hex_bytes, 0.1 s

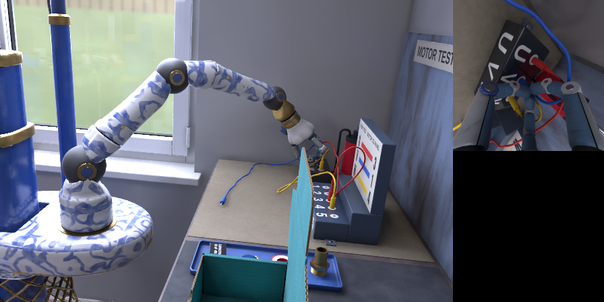R 325 420 1275, 66 75 6, 75 -66 -6, 2, tips 0 -5 129, 9 6 133, -9 8 132. Base. Camera 496, 2 31 95, 100 -6 0

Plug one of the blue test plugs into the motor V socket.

8088257D8800800800FFF800800800800800800800800800800800800
